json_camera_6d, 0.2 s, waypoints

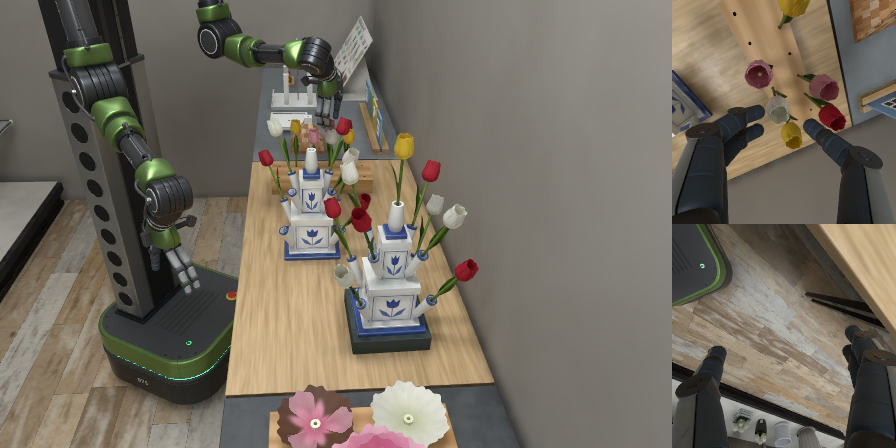R -375 119 1203, 6 87 49, 76 28 -59, 126, tips 0 -75 146, 12 74 147, -12 74 147. L -15 -311 1554, 4 76 65, 44 -60 67, 43, tips 0 30 145, 12 -29 147, -12 -30 147. Base. Camera 873, 2 -82 -57
{"right": {"position": [-0.375, 0.119, 1.203], "rotation": [0.651, -0.405, 0.642, 0.756, 0.277, -0.592], "gripper": 0.126, "thumb": [0.000, -0.075, 0.146], "index": [0.012, 0.074, 0.147], "middle": [-0.012, 0.074, 0.147]}, "left": {"position": [-0.015, -0.311, 1.554], "rotation": [-0.898, -0.255, 0.358, 0.437, -0.600, 0.670], "gripper": 0.043, "thumb": [0.000, 0.030, 0.145], "index": [0.012, -0.029, 0.147], "middle": [-0.012, -0.030, 0.147]}, "base": [0.000, 0.000, 0.000]}

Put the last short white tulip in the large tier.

{"right": {"position": [-0.375, 0.119, 1.203], "rotation": [0.651, -0.406, 0.641, 0.756, 0.277, -0.593], "gripper": 0.126, "thumb": [0.000, -0.075, 0.146], "index": [0.012, 0.074, 0.147], "middle": [-0.012, 0.074, 0.147]}, "left": {"position": [-0.015, -0.308, 1.556], "rotation": [-0.898, -0.255, 0.358, 0.437, -0.600, 0.670], "gripper": 0.042, "thumb": [0.000, 0.030, 0.145], "index": [0.012, -0.029, 0.147], "middle": [-0.012, -0.029, 0.146]}, "base": [0.000, 0.000, 0.000]}
